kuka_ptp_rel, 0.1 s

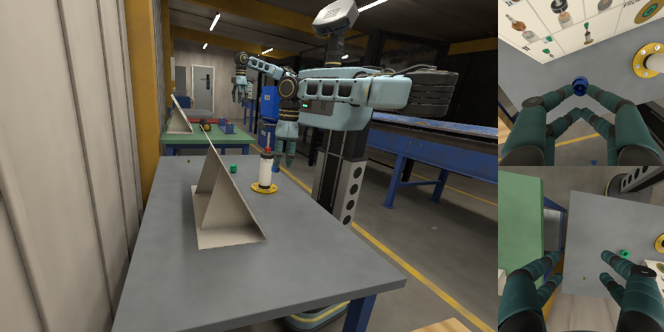R joints 72 130 -55 121 -69 102 89, 219 -505 351, 0 0 -100, 5 100 0, 56, tips 18 -36 131, 19 36 131, -19 36 131, -19 -36 131. L joints 85 57 -88 123 -94 89 -56, 394 182 197, 1 -1 -100, -53 -85 0, 14, tips 19 14 131, 19 -16 131, -19 -6 128, -19 6 128. Torso joints 707. Base. Camera 817 717 401, -47 -83 -31, -88 47 6

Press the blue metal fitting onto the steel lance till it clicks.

R: GRIP(55.7)
L: PTP_REL {A1 1.37, A2 -3.92, A3 1.44, A4 0.48, A5 2.15, A6 1.47, A7 0.85}
L: GRIP(0.6)
